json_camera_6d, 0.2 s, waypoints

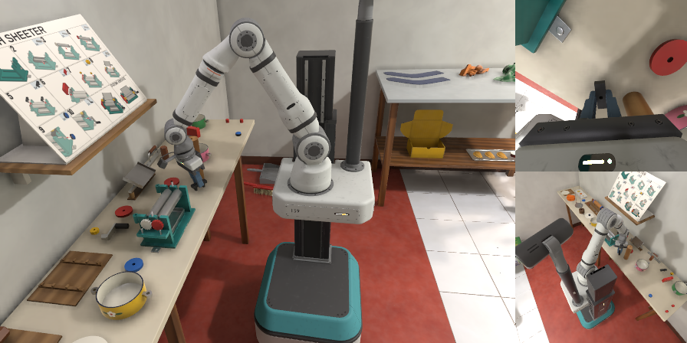R -216 39 1294, 23 76 61, -65 -35 67, 17. Base. Camera 713, -6 -86 -51
{"arm": {"position": [-0.216, 0.039, 1.294], "rotation": [-0.720, 0.554, -0.418, -0.655, -0.345, 0.672], "gripper": 0.017}, "base": [0.000, 0.000, 0.000]}

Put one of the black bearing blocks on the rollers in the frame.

{"arm": {"position": [-0.218, 0.020, 1.277], "rotation": [-0.687, 0.564, -0.457, -0.693, -0.322, 0.645], "gripper": 0.008}, "base": [0.000, 0.000, 0.000]}
